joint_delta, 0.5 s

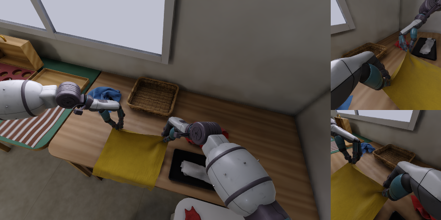R joints 108 44 -95 90 103 -43 8, 761 -80 74, -33 29 -90, 79 60 -10, 0, tips 20 48 154, 30 63 155, 5 61 155. L joints 90 59 -75 106 82 -40 25, 708 151 76, -17 -40 -90, -90 44 -2, 0, tips 22 -48 154, 31 -66 156, 6 -63 155. Torso joints 410. Base. Camera 440 -192 777, 54 22 -81, 46 -89 7

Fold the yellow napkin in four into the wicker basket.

R501479494465516503479500t503516495i499488495m501495497 L501486502469516500473500t501482494i498513495m500505497
